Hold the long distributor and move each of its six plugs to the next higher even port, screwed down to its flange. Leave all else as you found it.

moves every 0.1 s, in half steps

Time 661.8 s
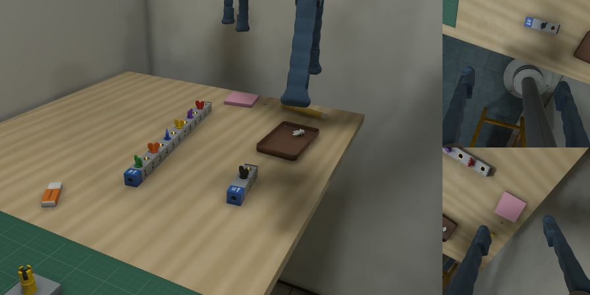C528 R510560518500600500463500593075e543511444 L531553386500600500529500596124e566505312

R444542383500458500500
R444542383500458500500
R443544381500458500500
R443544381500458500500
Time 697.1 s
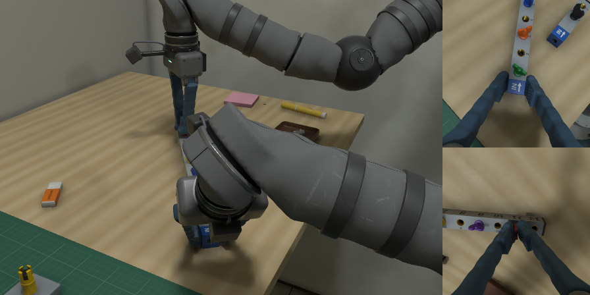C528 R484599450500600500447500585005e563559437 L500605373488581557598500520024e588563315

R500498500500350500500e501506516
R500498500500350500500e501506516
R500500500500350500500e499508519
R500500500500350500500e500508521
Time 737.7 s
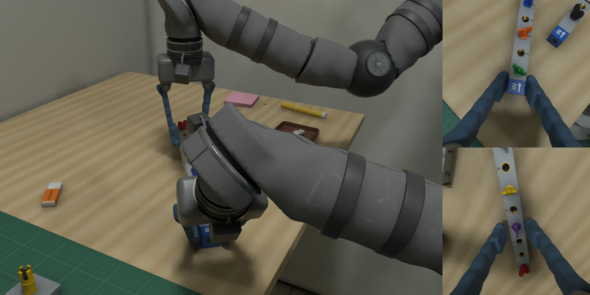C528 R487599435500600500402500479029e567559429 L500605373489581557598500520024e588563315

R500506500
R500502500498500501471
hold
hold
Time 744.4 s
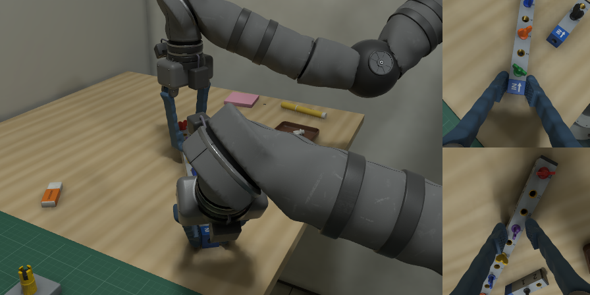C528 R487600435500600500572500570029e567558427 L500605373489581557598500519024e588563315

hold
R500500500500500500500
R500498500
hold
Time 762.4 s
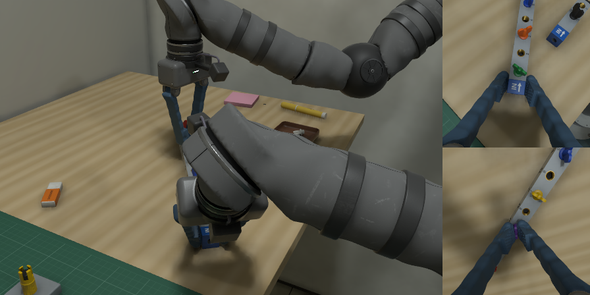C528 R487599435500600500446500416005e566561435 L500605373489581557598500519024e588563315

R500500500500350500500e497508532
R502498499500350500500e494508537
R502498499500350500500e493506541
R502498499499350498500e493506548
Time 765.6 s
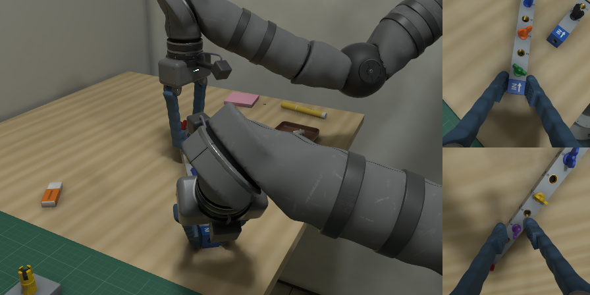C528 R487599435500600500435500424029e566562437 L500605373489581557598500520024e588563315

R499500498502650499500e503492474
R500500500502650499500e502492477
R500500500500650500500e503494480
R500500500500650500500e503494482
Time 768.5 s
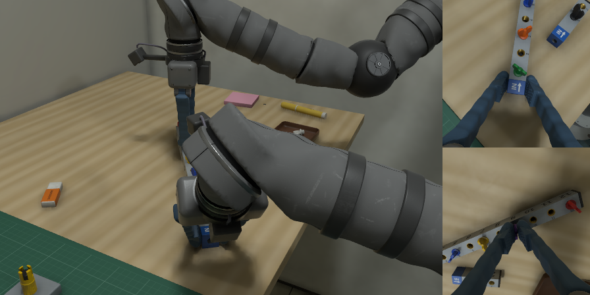C528 R487599435500600500497500600005e567558428 L500605373488581557598500520024e588563315

R500498500500354500500e500504508
R500498500500354500500e500504508
R500498500500352500500e498504509
R499498498500354500500e499504511
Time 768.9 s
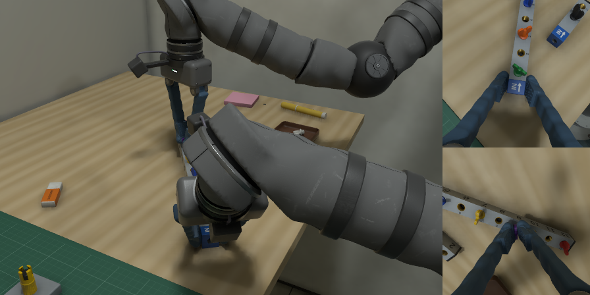C528 R487599435500600500425500566005e567559430 L500605373488581558598500520024e588563315

R500500500500354500500e499504513
R500500500500354500500e498504513
R500500500500352500500e498506515
R500498500500352500500
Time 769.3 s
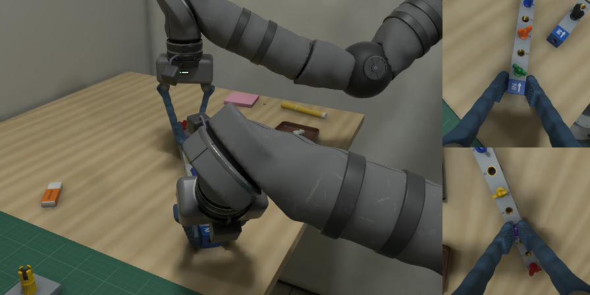C528 R487599435500600500400500490005e567560432 L500605373488581557598500520024e588563315

R501498498500352500500
R502498499500354500500
R500500500499354498500e496506524
R500500500499354498500e494508531
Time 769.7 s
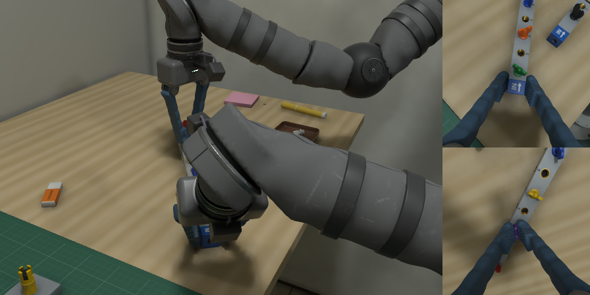C528 R487599435500600500439500421005e566561434 L500605373489581557598500520024e588563315

R500500500499360498500e495508533
R500496500498398501500e496506524
R500494500498442501500
R500494500
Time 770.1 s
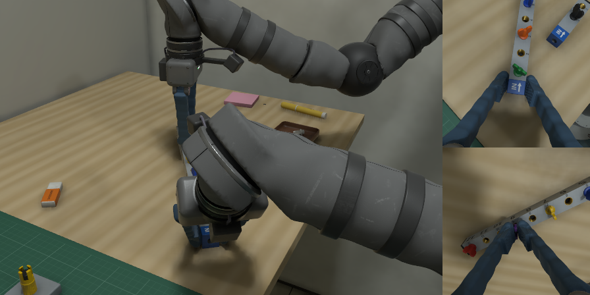C528 R487598435500600500489500401005e566562439 L500605373489581557598500520024e588563315

R500496500
R500496500
hold
hold
hold
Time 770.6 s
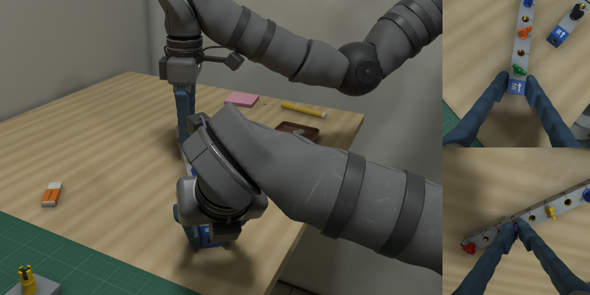C528 R487598435500600500490500400005e565562439 L500605373489581557598500520024e588563315

R498502513
R496502524
R493502535
R492500538
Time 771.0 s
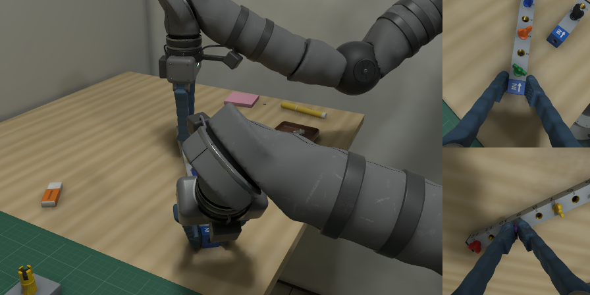C528 R487598439500600500490500400005e565562440 L500605373489581557598500520024e588563315

R493500533
R494500524
hold
hold
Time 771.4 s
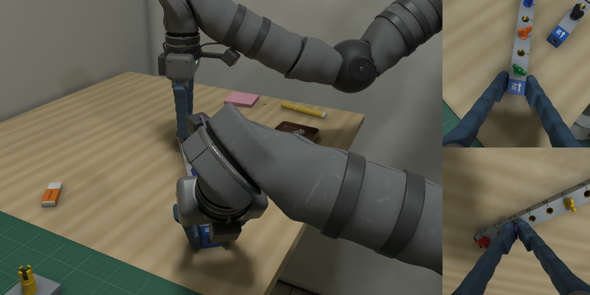C528 R486598442500600500490500400005e564562443 L500605373489581557598500520024e588563315

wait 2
R500502500
R500506500
R500508500
R500510500
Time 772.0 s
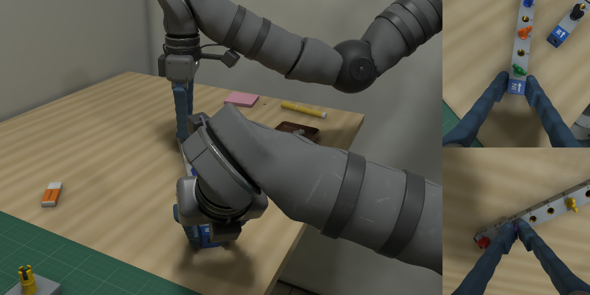C528 R486599442500600500490500400005e564562443 L500605373489581557598500520024e588563315

hold
hold
R500504500
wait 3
R500504500500546500500
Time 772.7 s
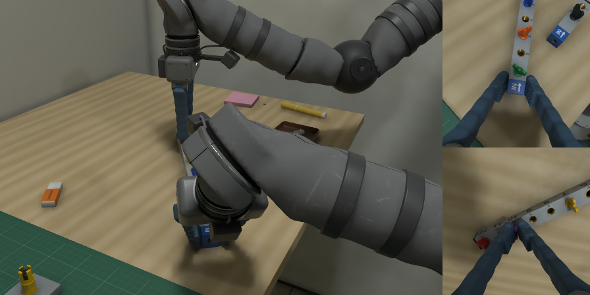C528 R486599442500600500490500401005e564562442 L500605373489581557598500520024e588563315

R500504500500590500500e503496480
R500504500500628500500e503494474
R500504500500640500500e503494474
R500504500500644500500e503492474
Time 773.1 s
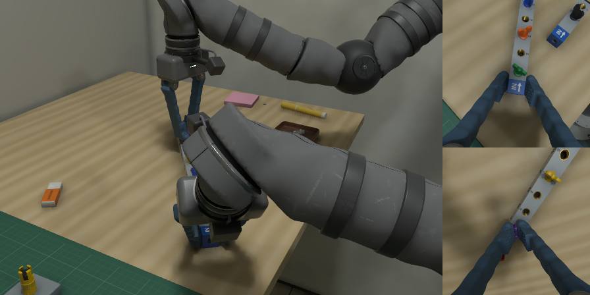C528 R486599443500600500431500428005e565561439 L500605373488581557598500520024e588563315

R502504499500646500500e501492475
R502504499500646500500e502492479
R502504499499646498500e501494481
R502504499499646498500e499492484
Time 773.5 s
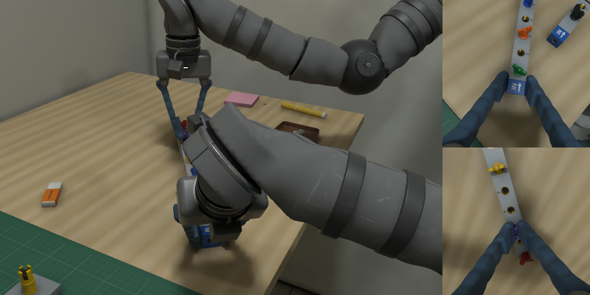C528 R486599443500600500400500500005e565560435 L500605373488581557598500520024e588563315

R500504500499646498500e500494485
R500504500500646500500e500494485
R500504500500646500500e501496487
R500504500500646500500e501496489
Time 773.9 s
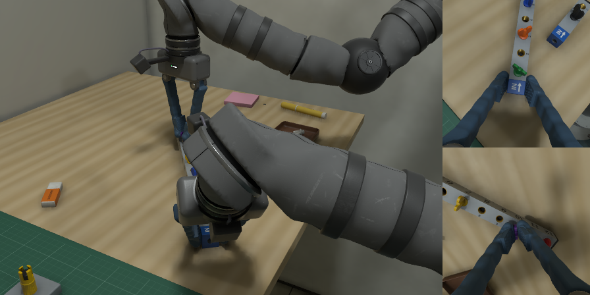C528 R486599442500600500431500572005e565559433 L500605373488581557598500520024e588563315

R500504500500646500500e502496491
R500504500500646500500e502496491
R500504500500646500500e502496491
R500504500500646500500e502498491
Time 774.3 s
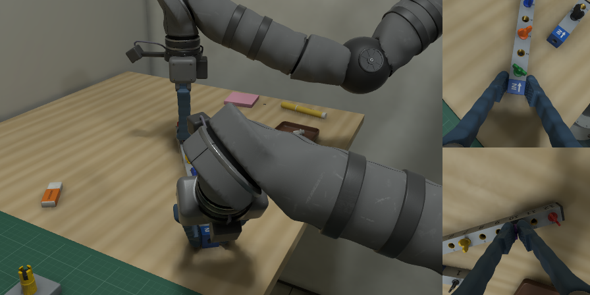C528 R486599442500600500504500600005e565558431 L500605373488581557598500520024e588563315

R500504500500646500500e502498493
R500504500500646500500e500498494
R501504502500640500523e501498496
R501504502500602500500
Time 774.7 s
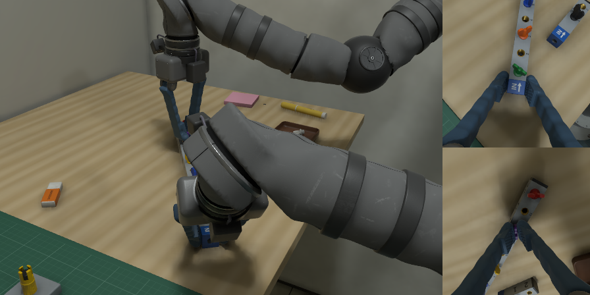C528 R486599442500600500574500567005e565557430 L500605373488581557598500520024e588563315

R501504502500558500500
hold
hold
hold
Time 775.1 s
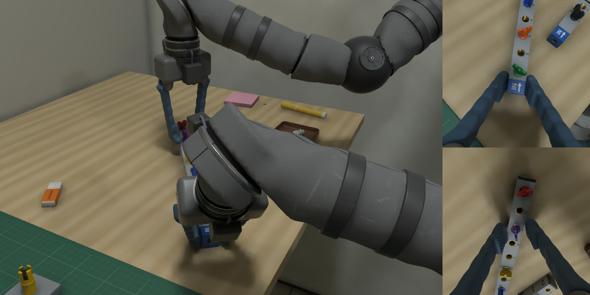C528 R486600443500600500584500554029e565557430 L500605373488581557598500520024e588563315

R500500500500494500500
R500500500500454500500
R500500500500408500500
R500498500500372500500
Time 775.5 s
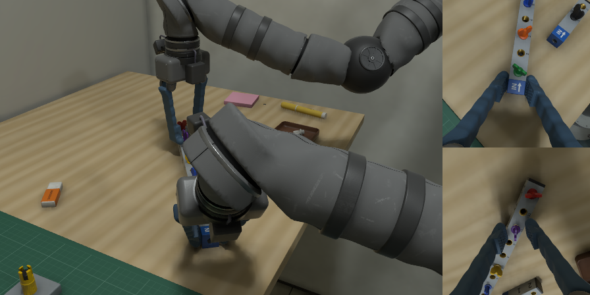C528 R486600443500600500565500576029e565557430 L500605373488581557598500520024e588563315

R500500500500356500500e500506508
R500500500500352500500e501506510
R500500500500350500500e501508512
R500500500500350500500e501506510
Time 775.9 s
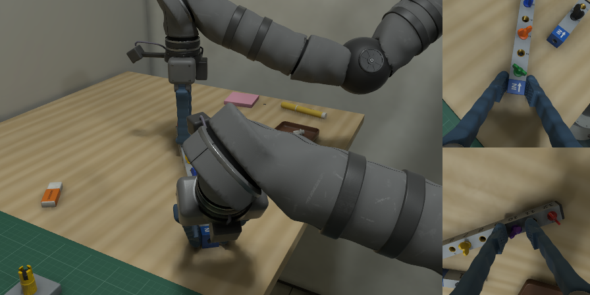C528 R486600443500600500489500599029e565558431 L500605373488581557598500520024e588563315

R502498499500350500500
R500498500500350500500
R500498500500350500500
R500500500500350500500e498504513
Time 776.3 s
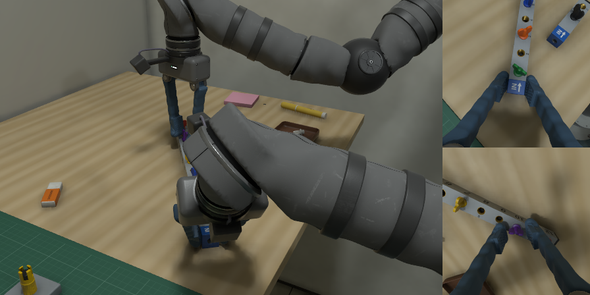C528 R486599443500600500419500558029e565559432 L500605373488581557598500520024e588563315

R500500500500350500500e499506517
R500500500500350500500e499508519
R500500500500350500500e499506517
R502500499500350500500e499506517
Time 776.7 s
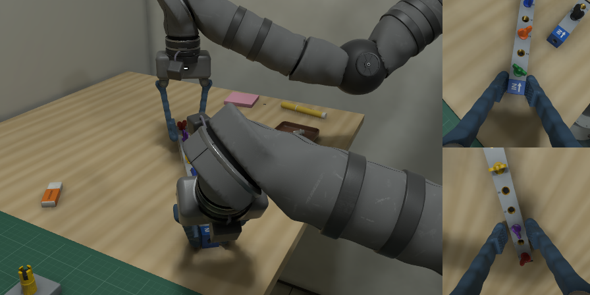C528 R486599442500600500402500479029e565560435 L500605373488581557598500520024e588563315

R502500499500350500500e499506519
R501500502500350500500e498508523
R500500500500350500500e497508526
R500500500500350500500e497508528
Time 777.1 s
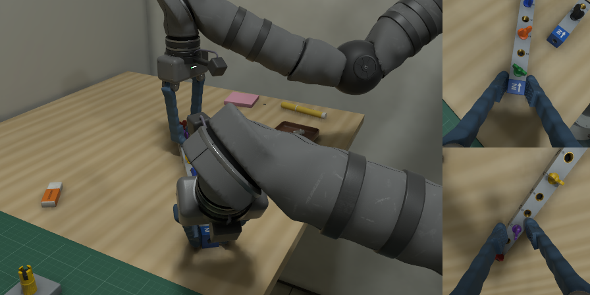C528 R486599442500600500451500413029e565561438 L500605373488581557598500520024e588563315

R500500500500350500500e497508532
R499498498500350500500
R500498500500350500500
R500500500498350499500
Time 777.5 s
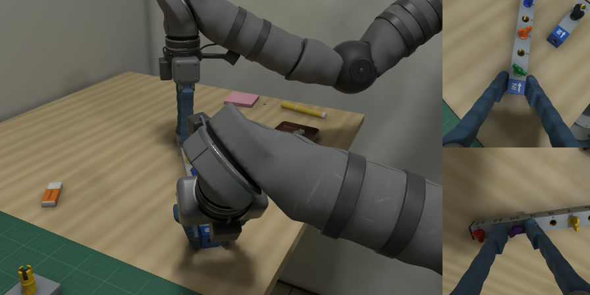C528 R486599442500600501531501405029e565562443 L500605373488581557598500520024e588563315

R501500502499350498500e494506552
R500500500499350498500e494504558
R502500499500350500500
R502500499498350499500
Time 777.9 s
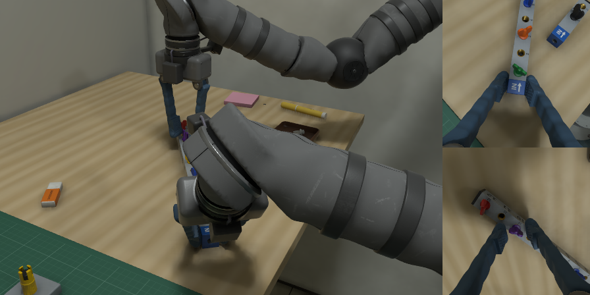C528 R486599442500600501592501460029e564563452 L500605373488581557598500520024e588563315

R501500502498358499500
R501500502498396499500
hold
hold
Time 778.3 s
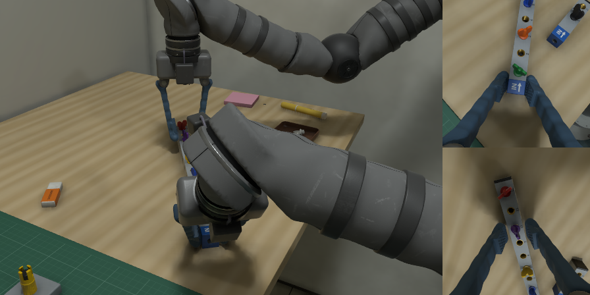C528 R486599442500600500599500514029e563562459 L500605373488581557598500520024e588563315

R500500500498494501471
R500500500500500500500
hold
hold
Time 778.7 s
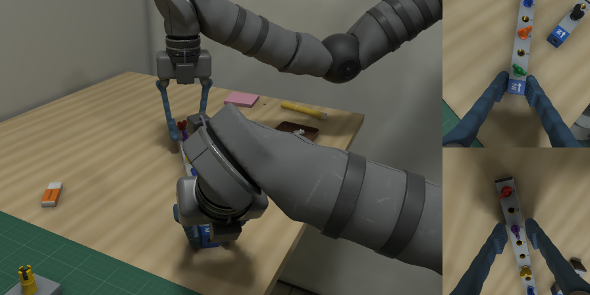C528 R486599442500600500599500515029e563562459 L500605373488581557598500520024e588563315

R500500500500500500500
hold
hold
hold
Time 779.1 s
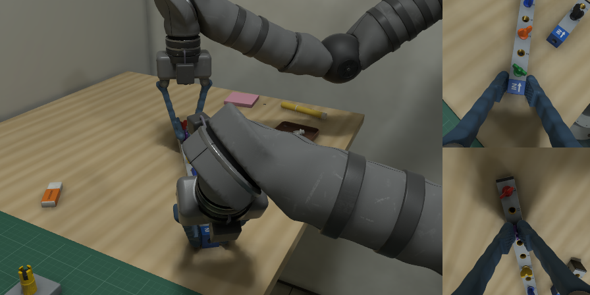C528 R486599443500600500599500515005e563562459 L500605373489581557598500520024e588563315

hold
hold
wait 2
R500498500500546500500
R500498500500594500500
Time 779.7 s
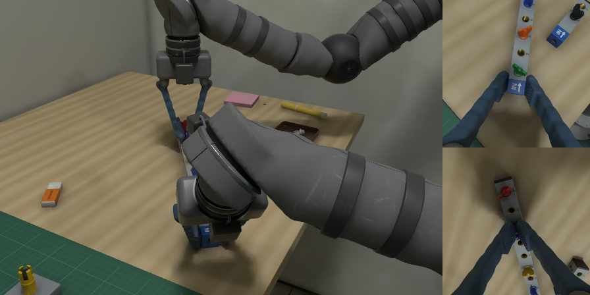C528 R486599443500600500600500505005e563562459 L500605373488581557598500520024e588563315

R499498498500632500500
R499500498500646500500
R500500500500648500500
R500500500500650500500
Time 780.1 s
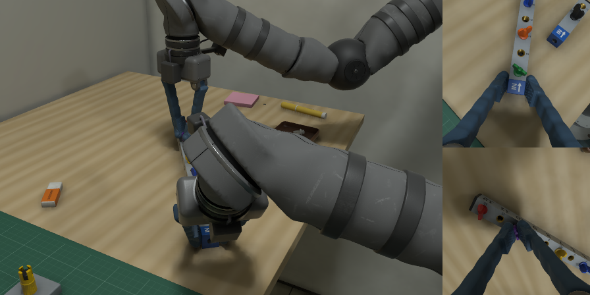C528 R486599442500600500573500432005e564563450 L500605373488581557598500520024e588563315

R500498500500650500500e505494451
R500498500502650499500e504492455
R500498500502650499500e504492462
R500498500502650499500e502492464
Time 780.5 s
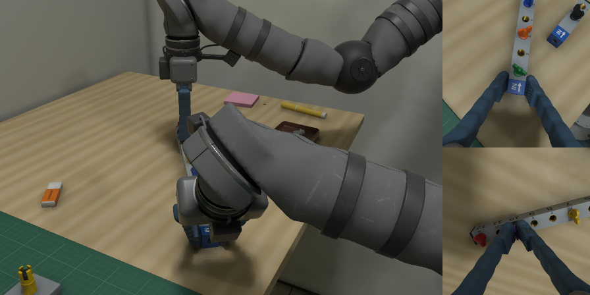C528 R486599442500600500498500400005e565562442 L500605373488581557598500520024e588563315

R500500500500650500500e501492468
R500500500500650500500e502492470
R500500500500650500500e501490475
R500498500502650499500e500492477
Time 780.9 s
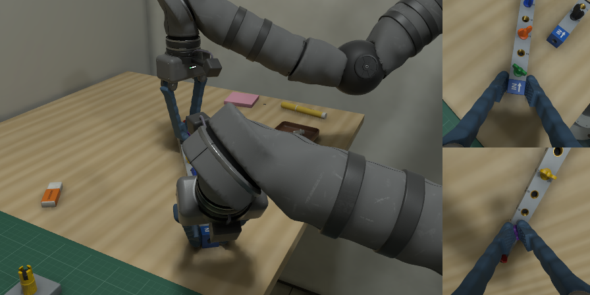C528 R486600442500600500424500435005e565561437 L500605373488581557598500520024e588563315

R500498500502650499500e501492481
R500498500500650500500
R500500500500650500500
R500500500500650500500
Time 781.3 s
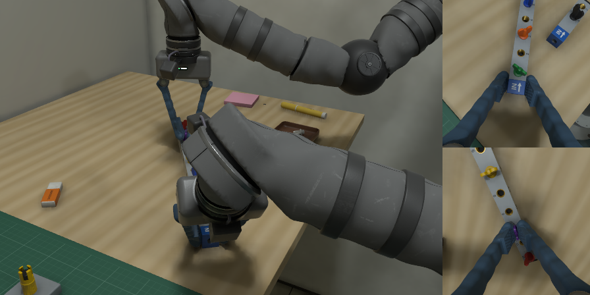C528 R486600442500600500401500512005e565560434 L500605373489581557598500520024e588563315

R500500500500650500500
R500498500500650500500e498494492
R498498501500650500500e499496496
R498498501500650500500e497496497
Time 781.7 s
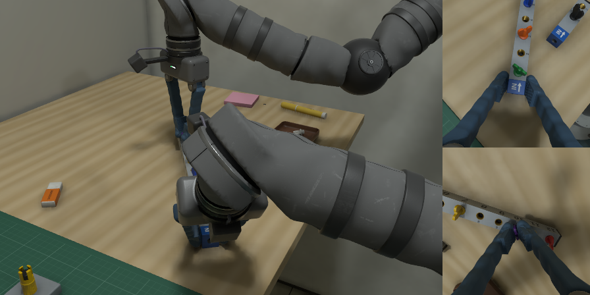C528 R486600442500600500443500582005e565559432 L500605373489581558598500520024e588563315

R500498500500650500500e498494494
R500500500500650500500e500496492
R500500500500650500500e500496492
R500500500500650500500e500496494
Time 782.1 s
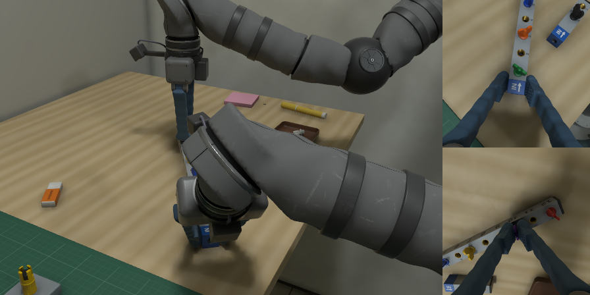C528 R486600442500600500522500597005e565558431 L500605373488581557598500520024e588563315

R500500500500650500500e500496494
R500498500500642500523e501498496
R500498500500604500500
hold
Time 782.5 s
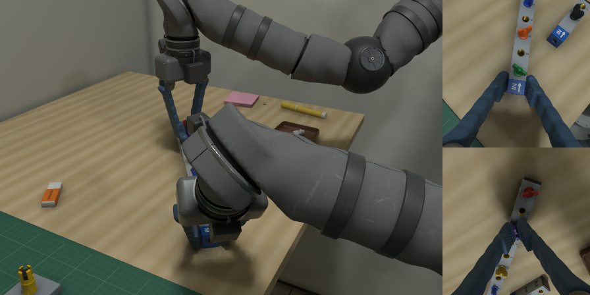C528 R486600443500600500581500558008e565557430 L500605373488581558598500520024e588563315

R500498500500522500500
hold
hold
R500502500500492500500
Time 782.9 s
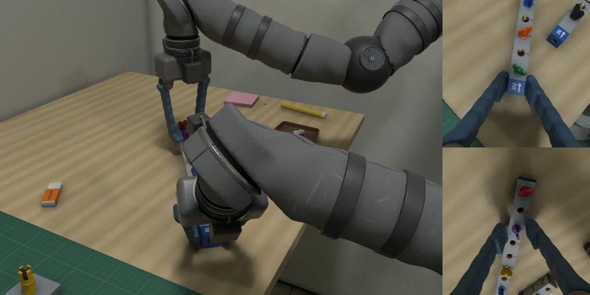C528 R486599443500600500584500554029e565557430 L500605373488581557598500520024e588563315

R500502500500454500500
R500502500500408500500
R500500500500372500500
R500500500500356500500e500504506
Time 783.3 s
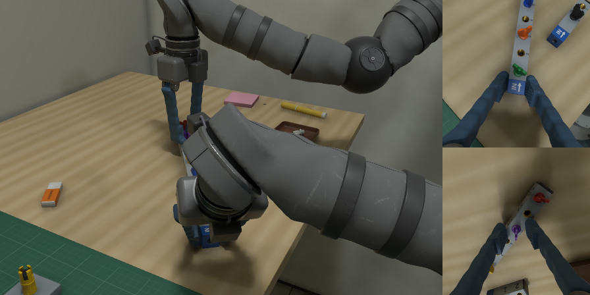C528 R486599442500600500549500587029e565557430 L500605373488581557598500520024e588563315

R502500499500352500500e500506508
R500500500500350500500e499506511
R500500500500350500500e498504509
R500500500500350500500e498502509
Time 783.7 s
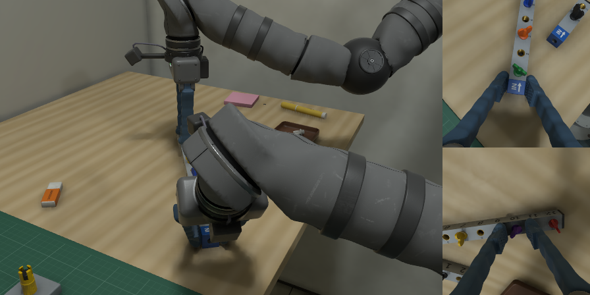C528 R486599442500600500468500595029e565558431 L500605373488581557598500520024e588563315

R500500500500350500500e498504509
R500500500500350500500e499504511
R500498500500350500500e499504511
R500500500500350500500e499504513
